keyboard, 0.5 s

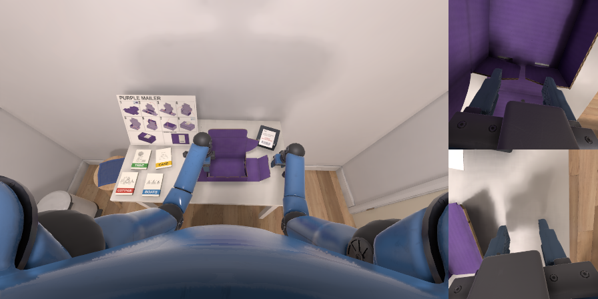R 297 867 407, -6 98 18, 100 6 0, 46. L -90 820 393, 0 100 1, 0 1 -100, 63. Base. Camera 1699, 0 86 50, 100 0 0

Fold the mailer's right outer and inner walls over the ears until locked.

R> a18 f3 w1
